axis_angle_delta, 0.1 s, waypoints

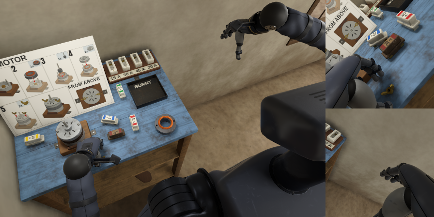R 542 -179 272, 0 0 -100, 100 0 0, 96, tips 15 -12 123, 21 106 124, 4 106 125, -13 107 122, -28 104 102. L 368 400 33, 0 0 -100, -98 20 0, 51, tips 15 -11 124, 24 -78 125, 6 -76 125, -10 -42 61, -22 -40 55. Base. Camera 16 292 844, 50 -20 -84, -32 -95 3

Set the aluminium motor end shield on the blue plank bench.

right position: 0.0 0.0 0.0
left position: 1.4 1.0 6.2; rotation: 0.15 -0.35 0.92 0.5; gripper: 6.1; thumb: 0.0 0.2 0.0; index: 0.0 -0.6 0.0; middle: 0.0 -0.9 0.0; ring: 0.0 0.2 0.5; little: 0.1 0.1 0.4
base: 0.0 0.0 0.0
